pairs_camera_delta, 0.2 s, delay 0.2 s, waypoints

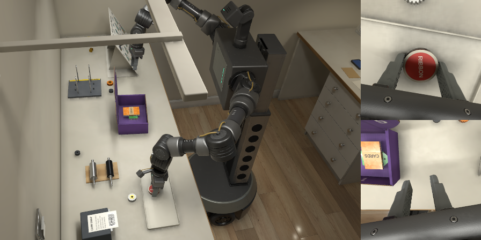R -261 -302 1947, -19 79 58, -38 -61 70, 31. L -120 313 1580, -21 72 66, -14 -69 71, 53. Base. Camera 1341, 7 -72 -69

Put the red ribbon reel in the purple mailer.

R: position x=+0 y=+0 z=+0 | L: position x=+3 y=-32 z=-31 rotation rx=-0.1 ry=-0.3 rz=+0.3 grip=-3 | base forward=+0 left=+0 turn_left=+0.0
